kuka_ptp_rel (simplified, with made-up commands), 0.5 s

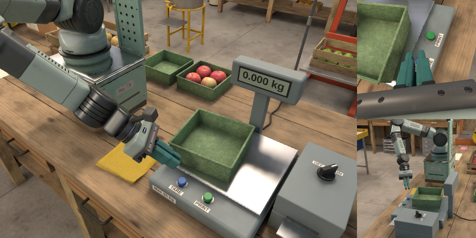R joints -13 65 51 126 -22 -9 120, 120 421 76, -38 66 -65, 87 50 0, 9. Camera 478 713 572, -62 -48 -62, -61 79 -1

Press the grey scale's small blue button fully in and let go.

PTP_REL {A1 12.98, A2 -7.83, A3 10.73, A4 5.21, A5 2.29, A6 9.14, A7 0.54}
GRIP(84.6)
